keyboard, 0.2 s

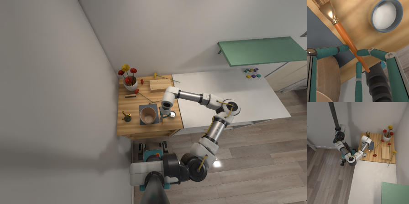R 81 882 254, -4 99 -11, 47 -8 -88, 28, tips 0 -29 200, 3 1 197, -23 17 199. Base. Camera 1743, 0 91 42, 100 0 0

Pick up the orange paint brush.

> d7 r46 s20 k12 e5 j4 z5
